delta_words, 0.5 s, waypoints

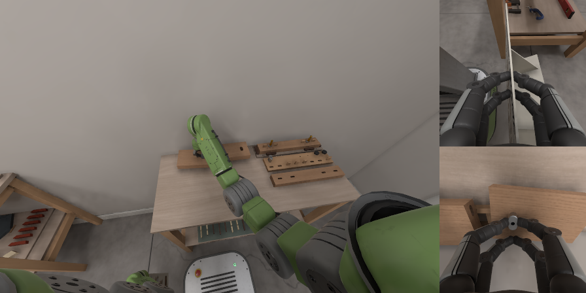R -89 624 504, -4 97 24, -99 0 -17, 9, tips 19 -12 145, 18 13 145, -18 5 145, -18 -4 146. L -328 1033 -203, 9 71 -70, -99 2 -11, 0, tips 18 3 145, 18 -9 145, -18 -8 145, -18 4 145. Base. Camera 1554, 0 75 66, 100 0 0

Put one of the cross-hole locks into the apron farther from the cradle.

R right 0 tipaway 0 open 4t500497500i500502500m500503500r500499500 L right 1 tipaway 0t500474483i500537472m499537473r499469479 B500500500
